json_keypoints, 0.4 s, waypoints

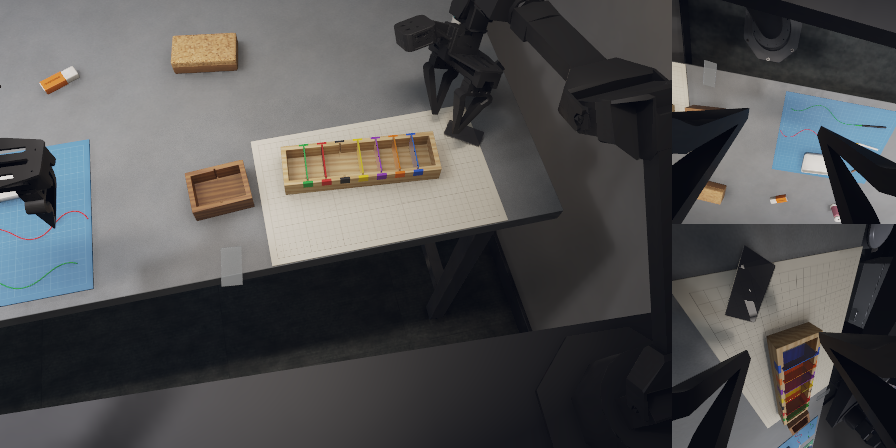R 514 -347 57, -46 26 -85, -89 -18 43, 66. L 345 199 210, -4 -3 -100, 3 100 -3, 66. Camera 25 -102 767, 43 -7 -90, -15 -99 0
{"right": {"points": [569.5, -378.6, 158.9, 552.2, -339.5, 38.9, 476.0, -355.3, 75.5]}, "left": {"points": [350.6, 202.6, 329.5, 346.4, 241.6, 208.2, 344.2, 155.7, 211.2]}}

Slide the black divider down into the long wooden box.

{"right": {"points": [584.4, -420.7, 142.5, 550.1, -350.8, 41.5, 491.7, -412.2, 55.5]}, "left": {"points": [350.6, 202.5, 329.4, 346.4, 241.5, 208.2, 344.2, 155.6, 211.0]}}
